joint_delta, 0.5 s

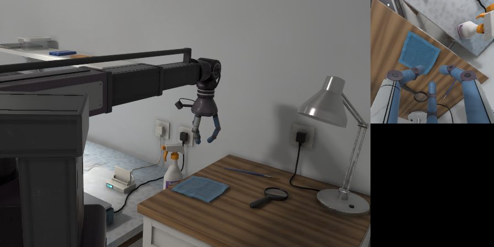R joints 44 180 180 0 -90 -2, 627 -551 318, 0 1 -100, 75 -67 -1, 35, tips 0 -26 147, 22 13 146, -22 13 146. Torso joints 834. Camera -635 -247 757, 94 -18 -29, -17 -98 6

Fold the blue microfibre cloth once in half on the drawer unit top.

R525516516499501474500t500500500i500500500m500500500
